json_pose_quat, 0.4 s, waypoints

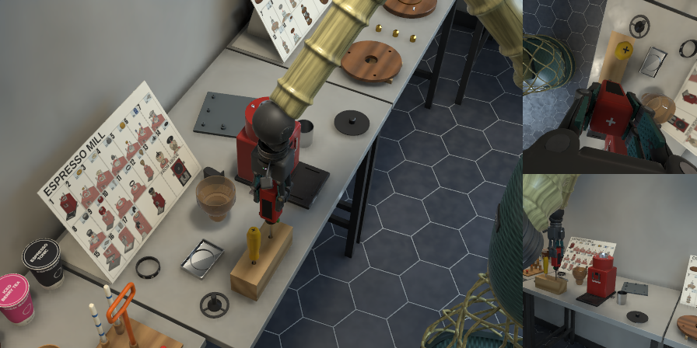R 683 -13 231, 1 -1 -100, 96 -27 2, 42. Base. Camera 485 972 1452, 14 -64 -75, -98 -21 0
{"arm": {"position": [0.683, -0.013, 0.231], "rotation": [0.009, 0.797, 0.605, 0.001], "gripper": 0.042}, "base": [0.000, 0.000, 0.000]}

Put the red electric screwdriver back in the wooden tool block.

{"arm": {"position": [0.682, -0.013, 0.221], "rotation": [0.006, 0.795, 0.606, 0.002], "gripper": 0.032}}
